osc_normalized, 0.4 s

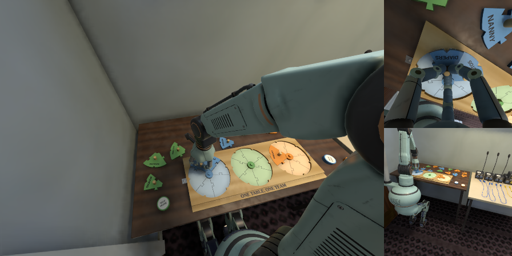R 303 97 824, -2 1 -100, 0 -100 -1, 7, tips 0 -13 145, 8 4 145, -11 6 146. Base. Head -13 50. Camera 65 193 1367, 63 -14 -76, -22 -98 0

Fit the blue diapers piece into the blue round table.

[0.000, 0.000, -0.047, 0.000, 0.000, 0.000, 1.00, 0.000, 0.000, 0.000, 0.000, 0.000, 0.000, 0.000, 0.000, 0.000, 0.000, 0.000, 0.000, 0.000, 0.000]
